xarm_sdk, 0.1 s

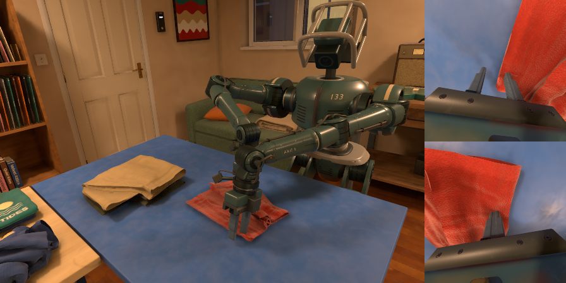R 476 -90 798, 2 0 -100, -100 4 -2, 0. L 676 12 802, 26 -1 -97, -96 4 -26, 40. Base. Camera 1146 369 1311, -68 -63 -37, -66 75 -6
right.set_servo_cartesian([476.4, -90.0, 798.3, -179.1, -0.2, -92.4])
right.set_gripper_position(0)
left.set_servo_cartesian([675.7, 11.9, 802.5, -164.8, 0.0, -92.6])
left.set_gripper_position(310)
base.move(0.0, 0.0, 0.0)

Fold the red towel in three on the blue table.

right.set_servo_cartesian([465.8, -92.6, 795.4, -179.6, -0.1, -92.1])
left.set_servo_cartesian([676.4, 11.9, 799.9, -164.8, 0.1, -92.6])
left.set_gripper_position(311)
base.move(-0.1, 0.0, 0.0)
